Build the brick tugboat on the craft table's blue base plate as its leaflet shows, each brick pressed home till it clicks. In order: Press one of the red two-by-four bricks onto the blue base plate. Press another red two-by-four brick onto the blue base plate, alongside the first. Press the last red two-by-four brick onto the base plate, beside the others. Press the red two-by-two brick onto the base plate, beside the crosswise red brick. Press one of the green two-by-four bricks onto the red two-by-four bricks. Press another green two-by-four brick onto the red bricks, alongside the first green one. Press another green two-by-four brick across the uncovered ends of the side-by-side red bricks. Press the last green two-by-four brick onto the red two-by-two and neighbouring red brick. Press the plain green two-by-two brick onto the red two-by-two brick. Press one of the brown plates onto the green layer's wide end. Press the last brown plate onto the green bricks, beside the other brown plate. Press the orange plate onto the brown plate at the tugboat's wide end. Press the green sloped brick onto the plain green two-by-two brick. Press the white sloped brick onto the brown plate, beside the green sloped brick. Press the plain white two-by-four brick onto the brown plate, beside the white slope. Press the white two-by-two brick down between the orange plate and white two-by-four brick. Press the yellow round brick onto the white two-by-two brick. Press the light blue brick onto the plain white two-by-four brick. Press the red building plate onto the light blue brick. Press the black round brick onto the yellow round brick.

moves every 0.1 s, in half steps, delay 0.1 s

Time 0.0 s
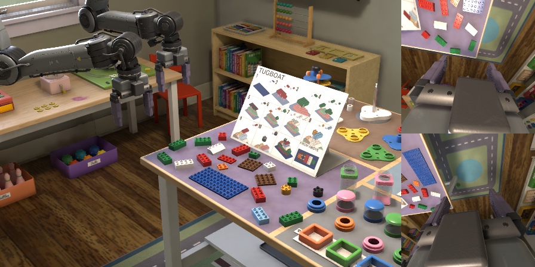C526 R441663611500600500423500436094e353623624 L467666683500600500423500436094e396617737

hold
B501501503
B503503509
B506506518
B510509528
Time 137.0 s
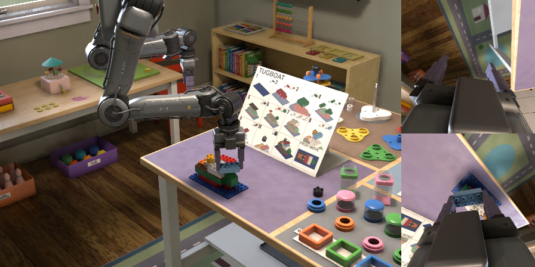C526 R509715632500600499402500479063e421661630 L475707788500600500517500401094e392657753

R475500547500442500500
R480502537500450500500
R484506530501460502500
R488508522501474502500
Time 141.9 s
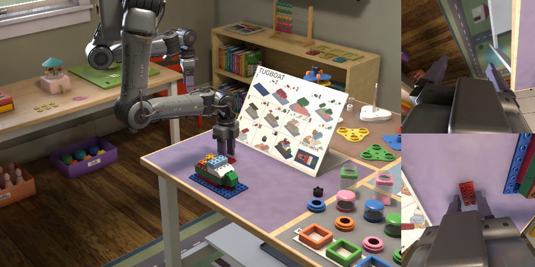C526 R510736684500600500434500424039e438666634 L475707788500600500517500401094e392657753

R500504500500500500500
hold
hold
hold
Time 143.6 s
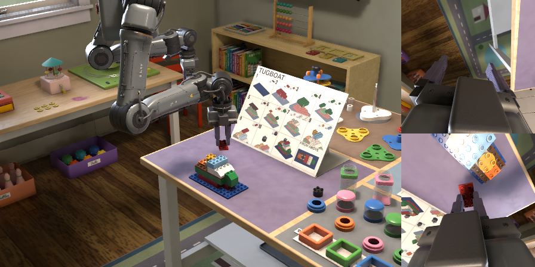C526 R506712664500600501400500502025e436660612 L475707788500600500517500401094e392657753

R489484445498556501500
R488490447500558500500
R490496453500558500500
R491502459500556500500
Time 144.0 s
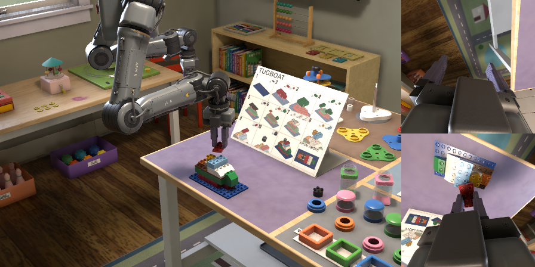C526 R503709652500600501411500545025e432657607 L475707788500600500517500401094e392657753

R494506466498548501500
R494510475498538501500
R497516482500524500500
R497518490500514500500
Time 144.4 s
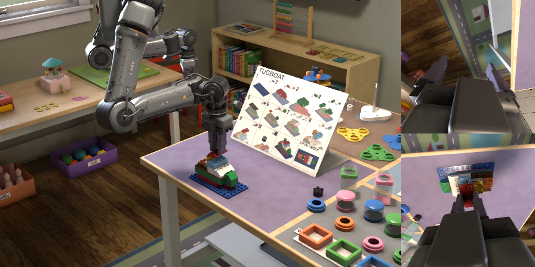C526 R502710645500600500431500572025e428657609 L475707787500600500517500401094e392657753

hold
hold
hold
hold
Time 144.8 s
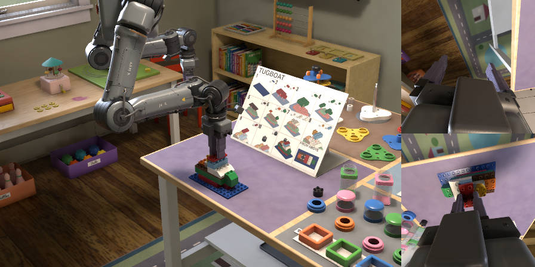C526 R502712644500600500434500575025e427657609 L475707788500600500517500401094e392657753

R500504500
R502506499
R500506500
R500506500
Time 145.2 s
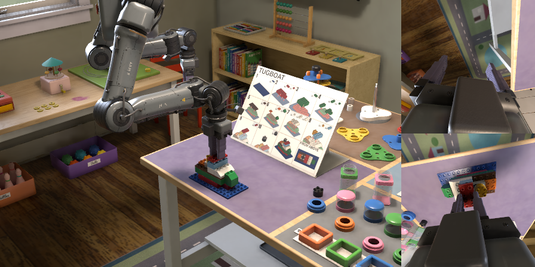C526 R502713644500600500433500575025e427658610 L475707788500600500517500401094e392657753

R500508500
R500510500
R500518500
R500526500
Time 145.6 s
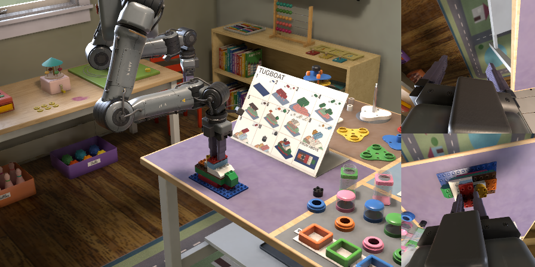C526 R502714644500600500433500575025e426658613 L475707787500600500517500401094e392657753

R500524500
hold
hold
R500510500
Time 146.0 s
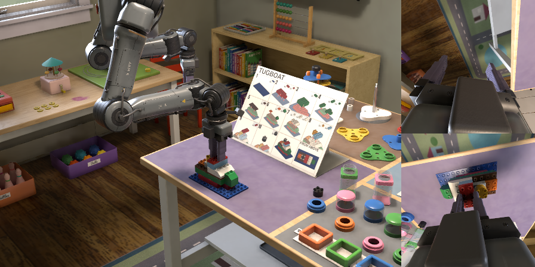C526 R502715644500600500433500575025e426658614 L475707787500600500517500401094e392657753

R500502500500500500510
R500500500
hold
hold
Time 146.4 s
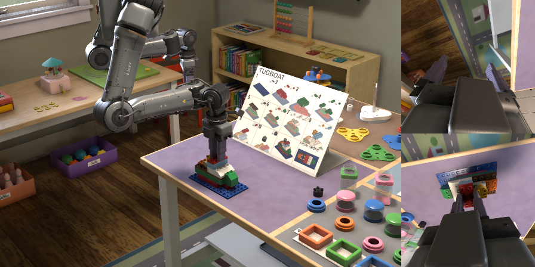C526 R502715644500600500433500575034e426658613 L475707788500600500517500401094e392658753

R502498499
R513486496
R531476491
R560480484
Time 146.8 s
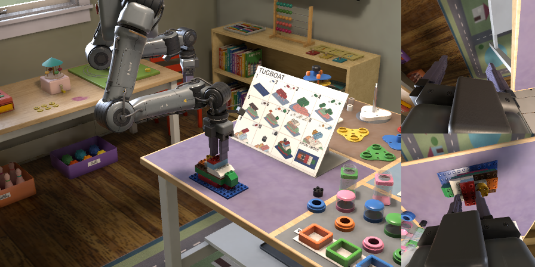C526 R505712643500600500433500575035e430659611 L475707788500600500517500401094e392657753

R585492476500500500510
R599500474
R604504470
R605510468500502500500
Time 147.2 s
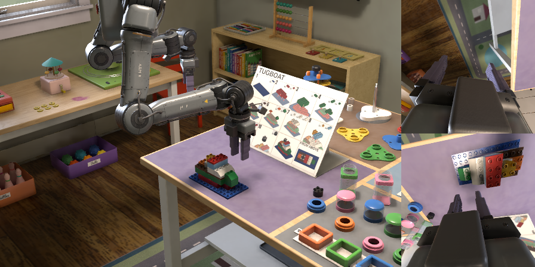C526 R525711637500600500433500575035e446664618 L475707788500600500517500401094e392657753

R606512470
R604514470
R604518470
R603522468
